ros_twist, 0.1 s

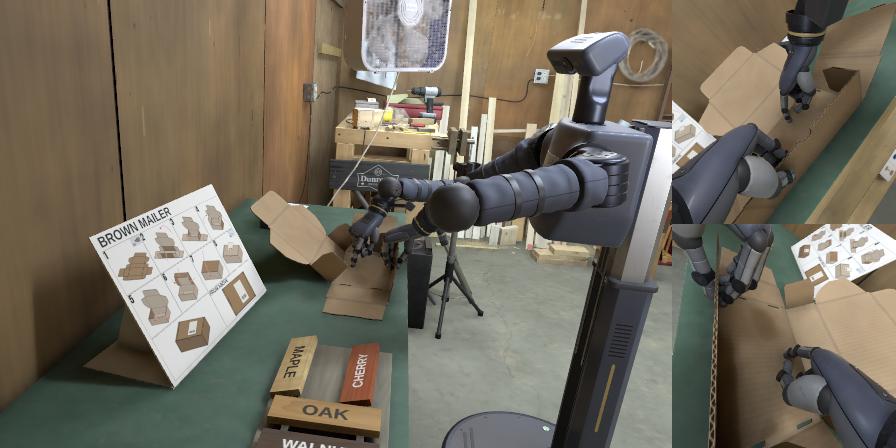R 561 -94 10, -3 -2 -100, 60 80 -3, 0, tips 33 78 94, 30 115 119, 5 40 64, -10 38 59, -22 37 55. L 466 33 55, 7 -2 -100, -95 29 -7, 0, tips 17 -41 124, 22 -55 125, 4 -50 125, -12 -46 120, -28 -49 109. Base. Camera 417 1315 579, 16 -94 -31, -98 -19 6

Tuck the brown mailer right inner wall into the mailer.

right_twist: {linear: {x: -0.017, y: 0.013, z: 0.007}, angular: {x: -0.24, y: 0.17, z: -0.31}}
right_gripper: {position: 0.000}
right_thumb: {thumb_x: 0.000, thumb_y: 0.000, thumb_z: 0.000}
right_index: {index_x: -0.007, index_y: -0.016, index_z: 0.004}
right_middle: {middle_x: 0.000, middle_y: 0.000, middle_z: 0.000}
right_ring: {ring_x: 0.000, ring_y: 0.000, ring_z: 0.000}
right_little: {little_x: 0.000, little_y: 0.000, little_z: 0.000}
left_twist: {linear: {x: 0.000, y: 0.000, z: 0.000}, angular: {x: 0.00, y: 0.00, z: 0.00}}
left_gripper: {position: 0.000}
left_thumb: {thumb_x: 0.000, thumb_y: 0.000, thumb_z: 0.000}
left_index: {index_x: 0.000, index_y: 0.000, index_z: 0.000}
left_middle: {middle_x: 0.000, middle_y: 0.000, middle_z: 0.000}
left_ring: {ring_x: 0.000, ring_y: 0.000, ring_z: 0.000}
left_little: {little_x: 0.000, little_y: 0.000, little_z: 0.000}
cmd_vel: {linear: {x: 0.000, y: 0.000}, angular: {z: 0.00}}
